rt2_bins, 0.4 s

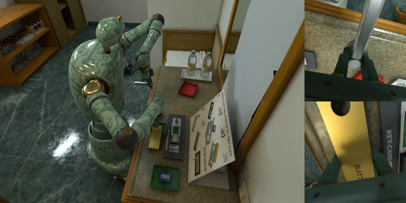R 413 -216 30, 0 -1 -100, 100 -6 0, 58. L 347 85 127, 23 -2 -97, 6 100 0, 22. Base. Camera 484 -907 930, -10 72 -69, 99 10 -3

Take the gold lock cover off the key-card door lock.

0 129 128 122 128 128 130 89 128 128 128 128 128 128 255 128 128 128
